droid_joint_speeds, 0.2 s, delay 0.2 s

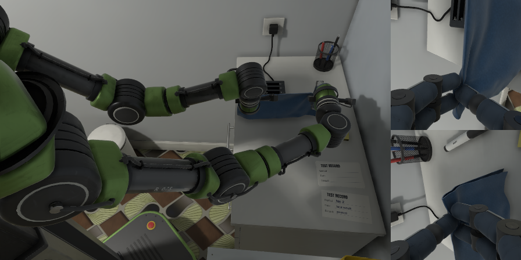R joints 12 37 49 91 -56 84, 819 -198 716, 55 51 -67, -47 -47 -75, 0, tips 0 -7 146, 12 4 147, -12 5 147. L joints -36 37 65 -11 -99 79, 661 -41 718, 55 55 -63, -44 -44 -78, 0, tips 0 7 145, 12 -4 147, -12 -4 147. Torso joints 739. Camera 147 -516 1480, 30 51 -81, 77 -62 -11

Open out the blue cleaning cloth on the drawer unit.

[0.07, -0.05, -0.10, 0.08, -0.08, -0.17, 1.00, 0.000, 0.000, 0.000, 0.000, 0.000, 0.000, 0.000, 0.000, 0.000, -0.08, -0.03, -0.12, 0.00, 0.14, 0.11, 1.00, 0.000, 0.000, 0.000, 0.000, 0.000, 0.000, 0.000, 0.000, 0.000, 0.000]
